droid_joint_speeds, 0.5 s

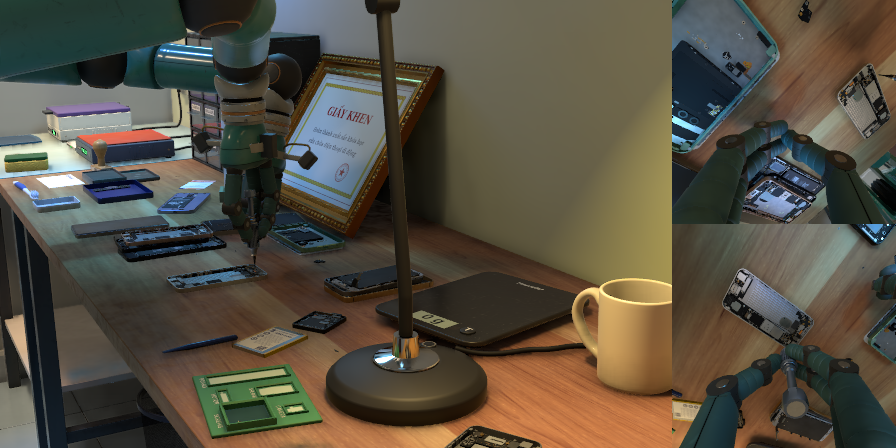R joints 122 54 -96 101 99 -72 33, 508 -96 75, 1 0 -100, 80 61 1, 4, tips 0 -10 145, 12 10 146, -12 13 145. L joints 105 33 -73 58 -79 91 -91, 563 42 38, -28 -12 -95, -70 -65 29, 0, tips 0 6 145, 12 -4 146, -12 -3 146. Torso joints 381. Base. Camera 71 -1256 391, 43 87 -25, 90 -45 -2

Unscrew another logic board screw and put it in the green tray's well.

[0.08, -0.03, -0.09, -0.03, 0.06, 0.05, 1.92, 1.00, 0.000, 0.012, -0.007, 0.000, -0.010, -0.005, 0.000, -0.009, -0.005, 0.01, 0.01, 0.00, 0.01, 0.00, 0.00, 0.01, 1.00, 0.000, 0.000, 0.000, 0.000, 0.000, 0.000, 0.000, 0.000, 0.000, -0.003, 0.000, 0.000, 0.000]
